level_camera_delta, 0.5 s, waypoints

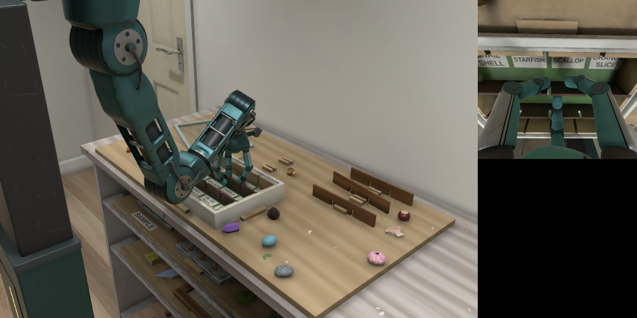R -31 641 1167, -6 100 -6, 18 -4 -98, 29, tips 0 -23 152, 20 11 153, -19 11 152. Base. Camera 694, 0 45 90, 100 1 0

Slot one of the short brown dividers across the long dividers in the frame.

R500472500500500500499t500500500i500500500m500500500
